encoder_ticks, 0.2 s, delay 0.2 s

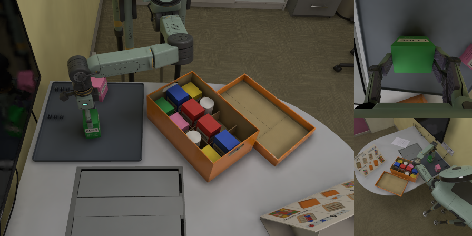R joints 6 108 90 88 72 90 7, 570 -433 99, 0 0 -100, -98 19 0, 75. Torso joints 554. Base. Camera 1389 -469 1098, -55 28 -79, 37 93 6
2116,3276,3076,3053,2869,3073,2123,75,554,0,0,2048

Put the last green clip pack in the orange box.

2117,3287,3066,3045,2858,3086,2126,71,554,0,0,2048
